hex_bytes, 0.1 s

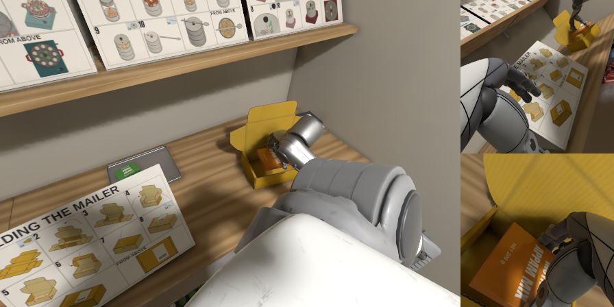R 181 582 551, 7 100 2, -28 0 96, 97, tips 9 -5 134, 25 108 136, 7 108 135, -11 108 132. L -445 471 -133, 15 91 40, -32 42 -85, 84, tips 10 0 134, 26 -101 135, 7 -101 135, -11 -44 71. Base. Head -54 46. Camera 697, 0 72 70, 100 0 0

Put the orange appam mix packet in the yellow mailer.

8088098178008008003688008008008008008008008008008008008008008008008008008002F5800800800800800800800800800800800800800800800800800
